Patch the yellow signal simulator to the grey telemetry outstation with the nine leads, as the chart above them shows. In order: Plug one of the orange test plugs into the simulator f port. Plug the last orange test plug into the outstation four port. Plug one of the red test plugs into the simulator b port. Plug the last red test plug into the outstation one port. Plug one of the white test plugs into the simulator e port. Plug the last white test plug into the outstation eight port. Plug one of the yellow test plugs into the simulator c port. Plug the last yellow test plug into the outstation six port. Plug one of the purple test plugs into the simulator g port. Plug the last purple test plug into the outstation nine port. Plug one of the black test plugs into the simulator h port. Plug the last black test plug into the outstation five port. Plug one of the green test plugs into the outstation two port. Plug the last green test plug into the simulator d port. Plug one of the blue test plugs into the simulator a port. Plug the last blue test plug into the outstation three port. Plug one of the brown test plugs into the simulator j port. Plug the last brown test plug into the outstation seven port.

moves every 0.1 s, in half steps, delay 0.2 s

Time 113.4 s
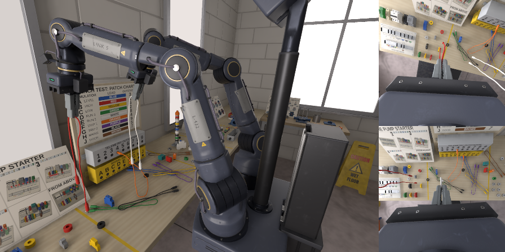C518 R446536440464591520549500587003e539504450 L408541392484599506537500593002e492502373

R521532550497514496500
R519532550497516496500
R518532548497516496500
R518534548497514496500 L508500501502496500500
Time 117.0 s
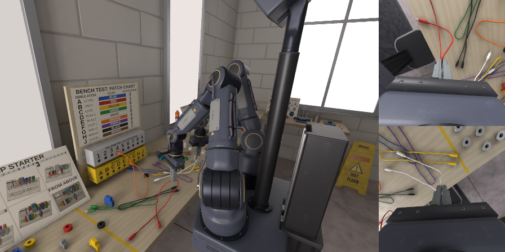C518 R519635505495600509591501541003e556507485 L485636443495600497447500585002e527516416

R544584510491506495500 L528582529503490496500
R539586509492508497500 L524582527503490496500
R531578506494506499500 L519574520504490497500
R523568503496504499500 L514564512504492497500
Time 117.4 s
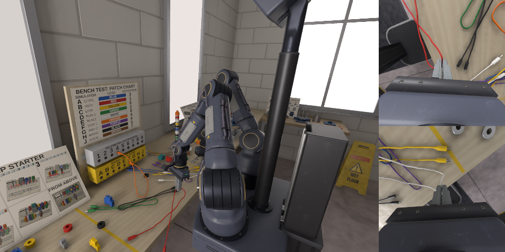C518 R530656507499600502593500536003e546519497 L492656451499600499440500580002e524528427

R514550502498502498500 L509548507
R508536499 L504534503
R502518498 L502516500
hold
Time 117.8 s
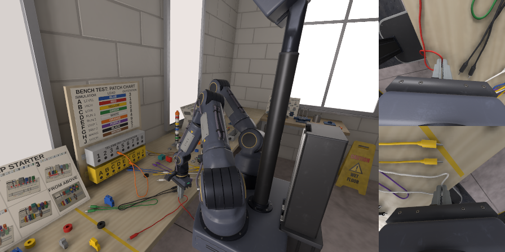C518 R533666508500600500594500535003e540529504 L493666452500600500438500579002e520536433

hold
hold
R502498498
hold
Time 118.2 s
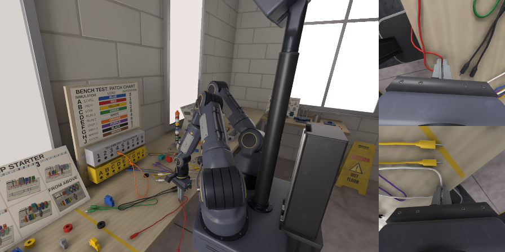C518 R532667508500600500594500535003e539530504 L493666452499600500438499579002e519536433

L497498496
hold
L497500496
hold
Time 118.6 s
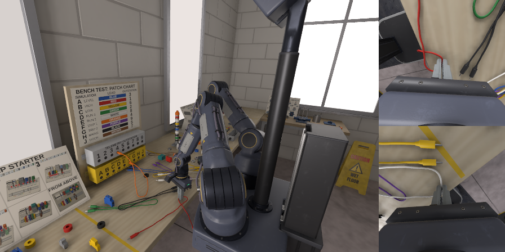C518 R532667508500600500594500535003e539530504 L493666452499600500438499579002e519536433

hold
hold
hold
hold
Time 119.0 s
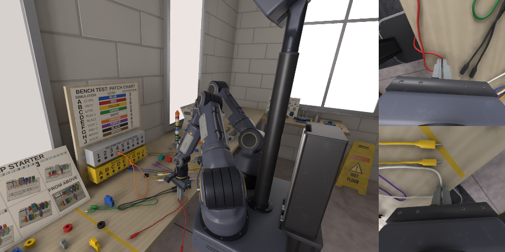C518 R532667508500600500594500535003e539530504 L493666452499600500438499579002e519536433

hold
hold
hold
hold
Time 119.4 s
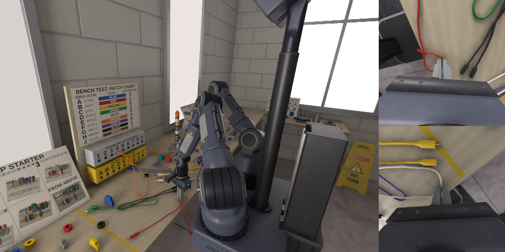C518 R532667508500600500594500535003e539530504 L493666452499600500438500579002e519536433

hold
hold
hold
hold
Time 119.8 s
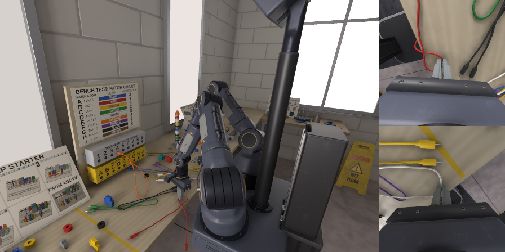C518 R532667508500600500594500535003e539530504 L493666452499600500438499579002e519536433

hold
hold
hold
hold
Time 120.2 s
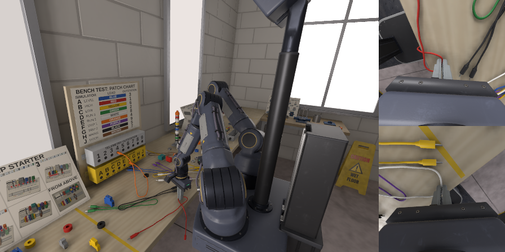C518 R532667508500600500594500535003e539530504 L493666452499600500438500579002e519536433

hold
hold
hold
hold
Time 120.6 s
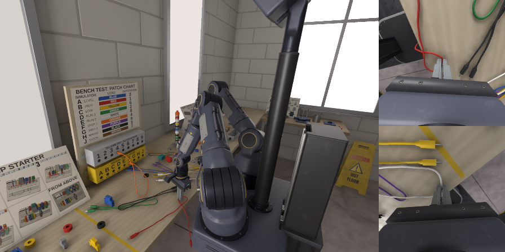C518 R532667508500600500594500535003e539530504 L493666452499600500438499579002e519536433

hold
hold
hold
hold
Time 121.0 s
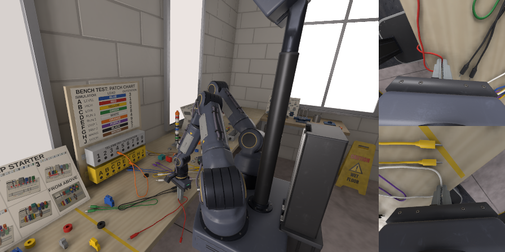C518 R532667508500600500594500535003e539530504 L493666452499600500438499579002e519536433

hold
hold
hold
hold
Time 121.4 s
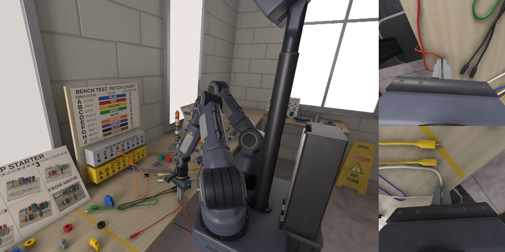C518 R532667508500600500594500535003e539530504 L493666452499600500438499579002e519536433

hold
hold
hold
hold
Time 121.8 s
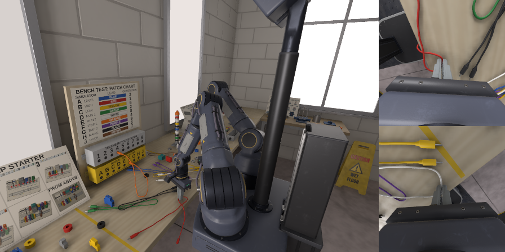C518 R532667508500600500594500535003e539530504 L493666452499600500438499579002e519536433

hold
hold
hold
hold
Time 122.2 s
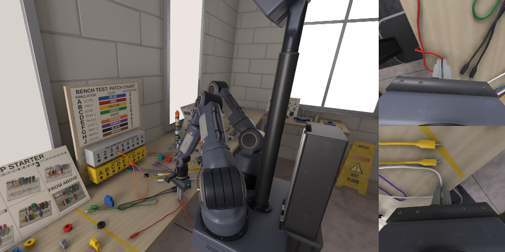C518 R532667508500600500594500535003e539530504 L493666452499600500438499579002e519536433

hold
hold
hold
hold
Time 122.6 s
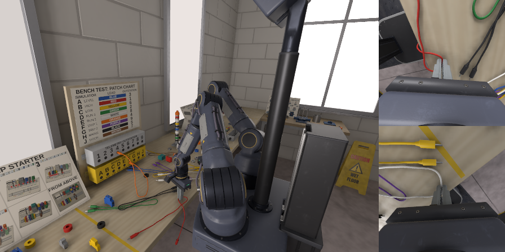C518 R532667508500600500594500535003e539530504 L493666452499600500438499579002e519536433

hold
hold
hold
hold
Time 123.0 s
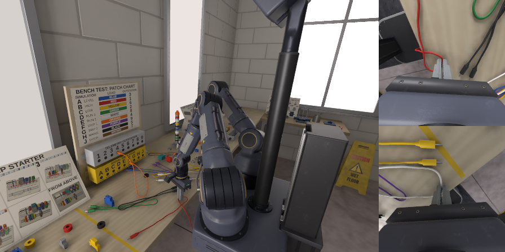C518 R532667508500600500594500535003e539530504 L493666452499600500438499579002e519536433

hold
hold
hold
hold
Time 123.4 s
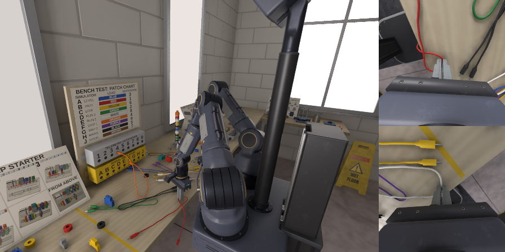C518 R532667508500600500594500535003e539530504 L493666452499600500438499579002e519536433

hold
hold
hold
hold
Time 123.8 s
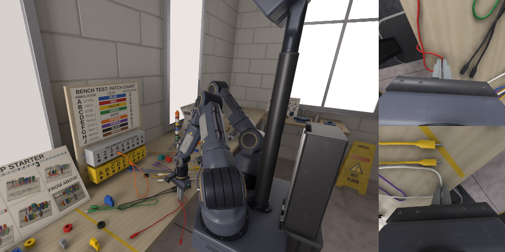C518 R532667508500600500594500535003e539530504 L493666452499600500438499579002e519536433

hold
hold
hold
hold
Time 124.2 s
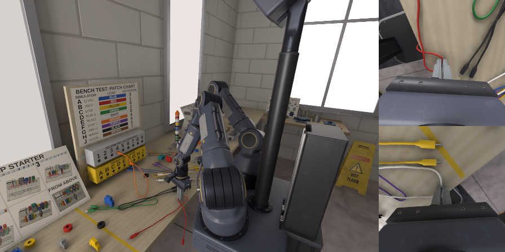C518 R532667508500600500594500535003e539530504 L493666452499600500438499579002e519536433

hold
hold
hold
hold
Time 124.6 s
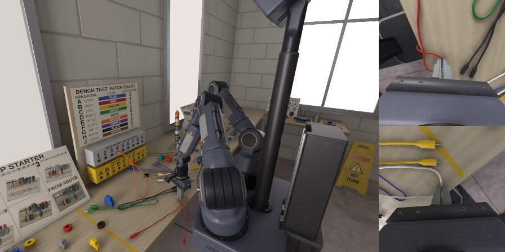C518 R532667508500600500594500535003e539530504 L493666452499600500438499579002e519536433

hold
hold
hold
hold
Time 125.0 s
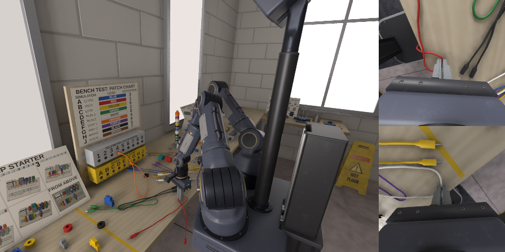C518 R532667508500600500594500535003e539530504 L493666452499600500438499579002e519536433

hold
hold
hold
hold
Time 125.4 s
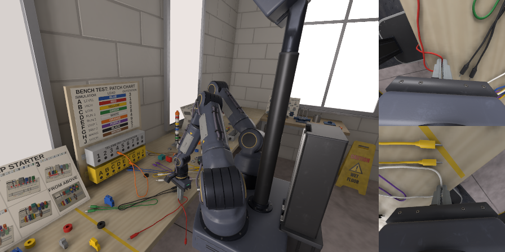C518 R532667508500600500594500535003e539530504 L493666452499600500438499579002e519536433

hold
hold
R500498498500500500511
hold
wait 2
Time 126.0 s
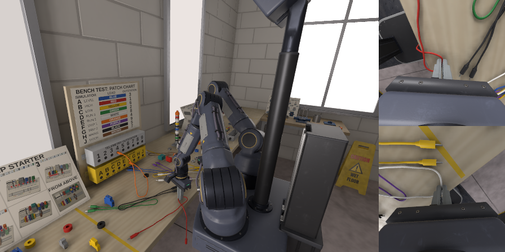C518 R532667508500600500594500535010e540530504 L493666452499600500438499579002e519536433

hold
hold
R502484498 L498484498
R502458498 L492462501
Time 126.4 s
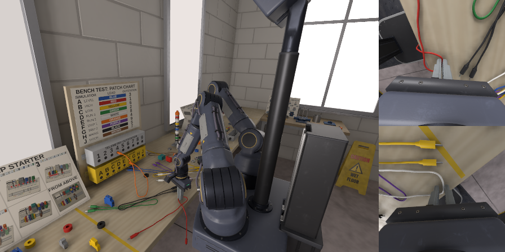C518 R532666508500600500594500535014e540530504 L493666452500600500438500579002e519536433

R500430498 L486440504
R498406498 L480424503500498500500
R492394499502494502500 L473420497500496500500
R484390502504486501500 L467418492500496500500
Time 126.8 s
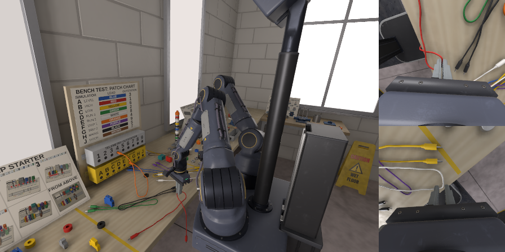C518 R532653508500600500594500535014e551518499 L490654453500600500438499578002e522528428

R474394505506478503500 L462420489500496500500
R463398509509470505500 L458422485500494500500e502464466
R457406510511466505500 L457428479500494500500e500468468
R455408510511464507500 L454430476500494500500
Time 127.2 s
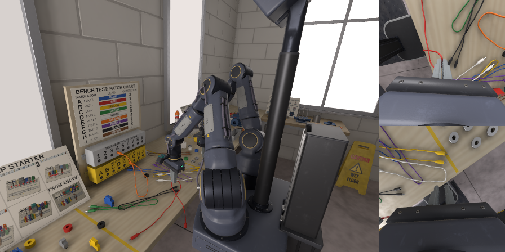C518 R527630510496600505587501549014e568506487 L481637451500600501435499576002e522519419

R459416507509468507500 L452430474500492500500
R467428506507472505500 L452430474500492500500
R472442506507478505500 L452430474500492500500
R480460503504486503500 L452432474498492500500
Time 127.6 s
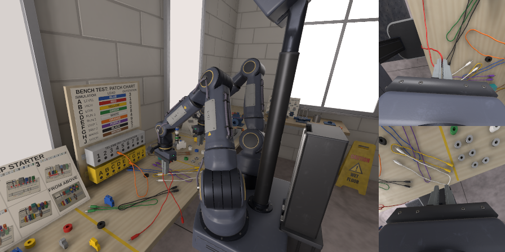C518 R517610512490599510571500570014e577502480 L470620445500600501430499572002e520512411

R488474500503490504500 L451432468498494500500
L453436462500494500500
L452442458500494500500
L451444452500496500500
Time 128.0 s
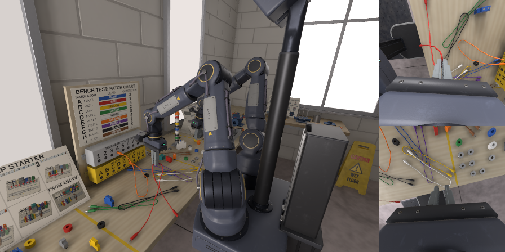C518 R515606513487598511567500575014e580501478 L459605439500600501427500568002e517507404

L453448446500498500500
R502498498 L456452441500498500500e484488470
L458458439
L462464442
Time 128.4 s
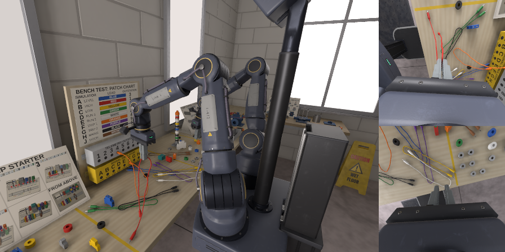C518 R515606513487598511567500574014e580501478 L449594427501600501425500566002e513504396

L469472452
L479480462
L487488477
L497494490
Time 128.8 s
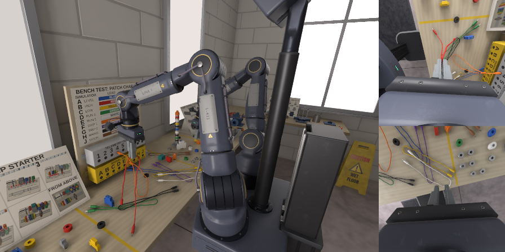C518 R515606513487598511567500574014e580502478 L443589418500600501425500567002e510502390

hold
hold
hold
hold
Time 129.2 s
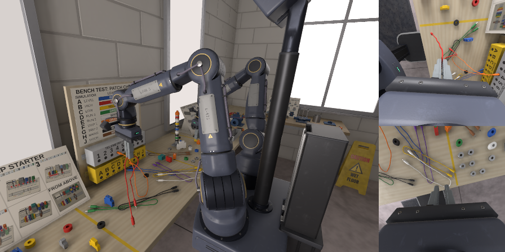C518 R515606513487598511567500574014e580502478 L442589417500600500425500566002e510501390

hold
R499498496 L502500500
hold
hold
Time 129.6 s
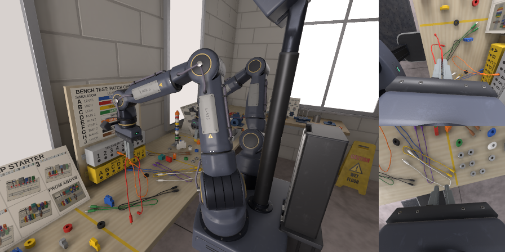C518 R515606512487598511567500574014e580502478 L442589417500600500425500567002e510501390

hold
hold
hold
hold
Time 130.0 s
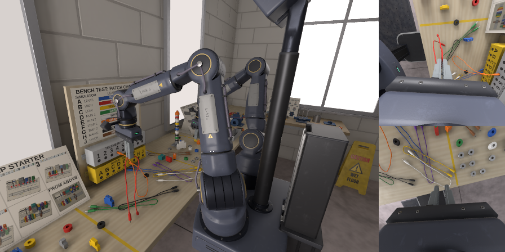C518 R515606512487598511567500574014e580502478 L442589417500600500425500567002e510501390

hold
hold
hold
hold
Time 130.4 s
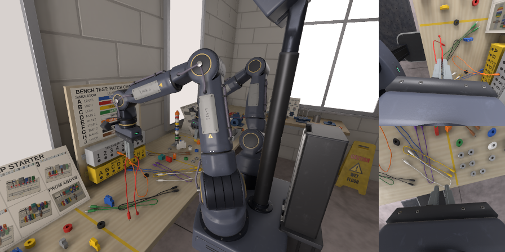C518 R515606512487598511567500574014e580502478 L442589417500600500425500566002e510501390

hold
hold
hold
hold
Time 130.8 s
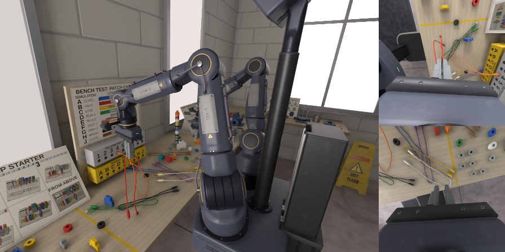C518 R515606512487598511567500574014e580502478 L442589417500600500425500567002e510501390

hold
hold
hold
hold
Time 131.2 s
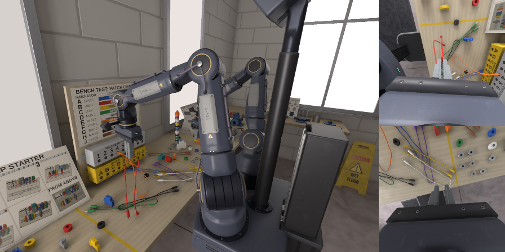C518 R515606512487598511567500574014e580502478 L442589417500600500425500566002e510501390

hold
hold
hold
hold
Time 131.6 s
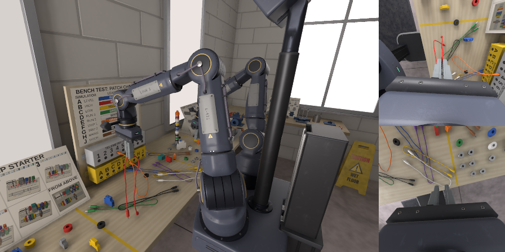C518 R515606512487598511567500574014e580502478 L442589417500600500425500566002e510501390

hold
hold
hold
hold
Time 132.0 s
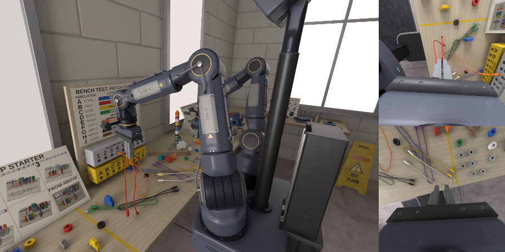C518 R515606512487598511567500574014e580502478 L442589417500600500425500567002e510501390

hold
L494522497
L488548500
L491560511
L503560524
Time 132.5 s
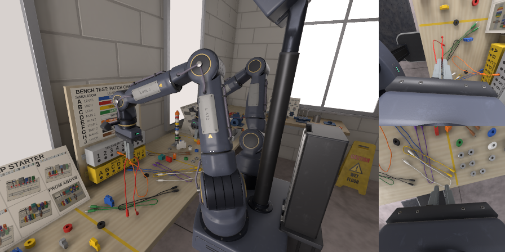C518 R515606512487598511567500574014e580502478 L441594418501600500425500566002e507503392

L520544542500500502500
L533530554
L540528557
L539532555
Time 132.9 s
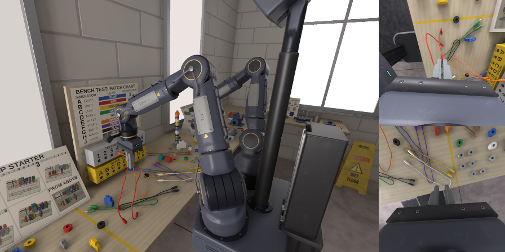C518 R515606512487598511567500574014e580502478 L444604426500600500425500566002e507507400

L537536552
L535540550e516524542
L537544550
L534544546
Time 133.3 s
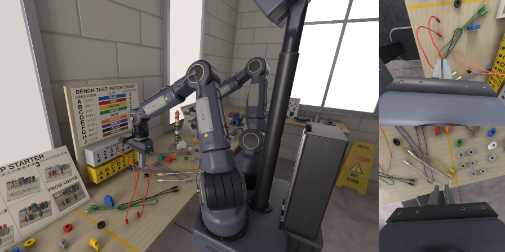C518 R515606512487598511567500574014e580501478 L451612437500600500425500566002e511511408

L534548544
L532552542
L529556537
L529558535
